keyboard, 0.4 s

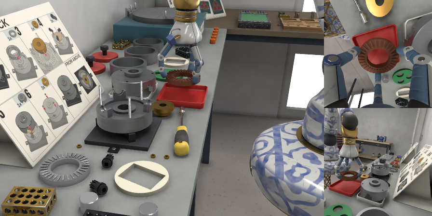R 64 345 975, -1 100 0, -54 0 84, 90, tips 0 -53 147, 48 28 147, -44 26 146. Base. Camera 426, 0 42 91, 100 0 0

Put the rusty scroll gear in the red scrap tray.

> d4 f26 s6 x15
